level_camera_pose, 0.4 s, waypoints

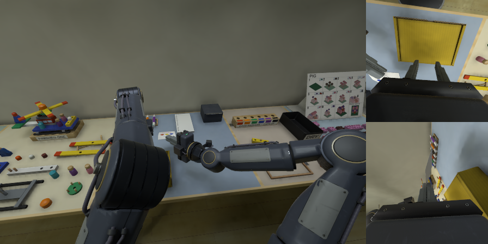R -59 451 464, -71 20 67, 4 97 -26, 0. L -169 465 430, 1 100 -1, -99 1 -14, 43. Base. Camera 613, 0 62 79, 100 0 0
R485613366429520567504597474000 L458616358501600499401501486043 B500500500

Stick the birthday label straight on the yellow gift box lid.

R470616348428521567504597474000 L458616357
